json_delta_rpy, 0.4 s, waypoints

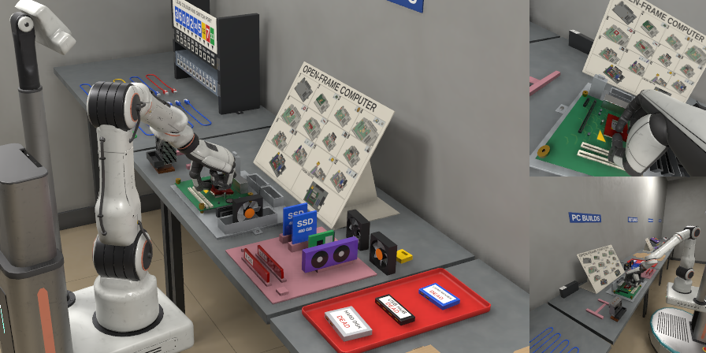R 481 308 835, 4 17 -98, 96 -27 0, 0, tips 24 52 154, 26 79 157, 9 62 96, -14 59 86, -31 57 78. Base. Camera -586 -1582 1888, 50 76 -42, 83 -55 0

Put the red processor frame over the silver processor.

{"arm": {"position": {"x": -0.3, "y": 0.1, "z": -3.1}, "rotation": {"roll": 0.0, "pitch": 0.0, "yaw": 0.1}, "thumb": {"thumb_x": 0.4, "thumb_y": 1.7, "thumb_z": -0.5}, "index": {"index_x": 0.4, "index_y": -2.8, "index_z": -1.3}, "middle": {"middle_x": -0.1, "middle_y": 0.0, "middle_z": -0.3}, "ring": {"ring_x": -0.2, "ring_y": 0.0, "ring_z": -0.4}, "little": {"little_x": 0.9, "little_y": 0.3, "little_z": -0.5}}, "base": {"forward": -0.1, "left": 0.1, "turn_left": 0.0}}
